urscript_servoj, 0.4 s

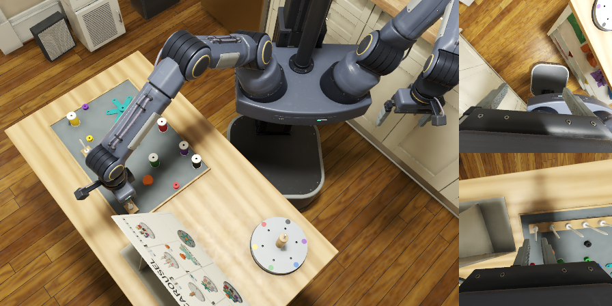R joints 24 42 -24 62 1 66 9, 480 -562 129, 0 0 -100, -77 -64 0, 22. L joints -15 -4 2 114 -20 76 23, 319 204 295, 0 0 -100, 0 -100 0, 110. Torso joints 505. Base. Camera 874 -314 1185, -45 5 -89, 1 100 5
servoj([0.4210, 0.7268, -0.4228, 1.0789, 0.0109, 1.1469, 0.1647]) # right
rq_move(204) # right
servoj([-0.2602, -0.0713, 0.0383, 1.9973, -0.3419, 1.3332, 0.3977]) # left
rq_move(0) # left
set_torso([0.505])
set_base([0.000, 0.000, 0.0000])

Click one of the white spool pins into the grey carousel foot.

servoj([0.4536, 0.7986, -0.4090, 1.1078, 0.0265, 1.0433, 0.1570]) # right
set_base([0.000, 0.000, 0.0003])
